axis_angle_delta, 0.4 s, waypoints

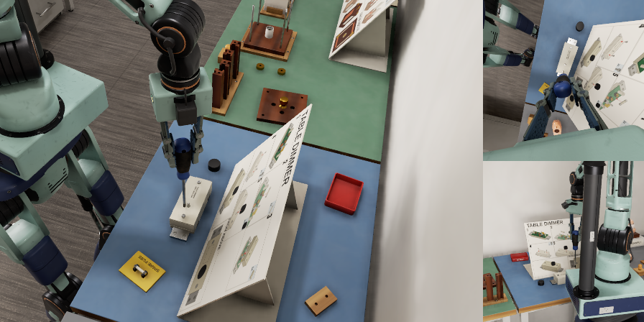R 387 45 1089, 0 0 -100, 71 70 0, 31. Base. Camera 710 -442 1750, -25 61 -76, 89 46 7

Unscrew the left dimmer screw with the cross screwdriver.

position: -0.7 5.1 0.3; rotation: -0.01 0.00 -1.00 44.5; gripper: 0.1
base: 0.0 0.0 0.0
